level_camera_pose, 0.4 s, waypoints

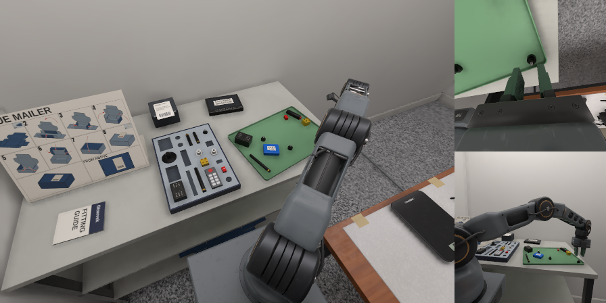R 444 602 620, -1 100 0, 95 1 32, 27. Base. Head -21 50. Camera 672, 0 77 64, 100 0 0
R611651405499600500595501532027 B500500500 E500500

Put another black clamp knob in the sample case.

R612661405500600500595500532027
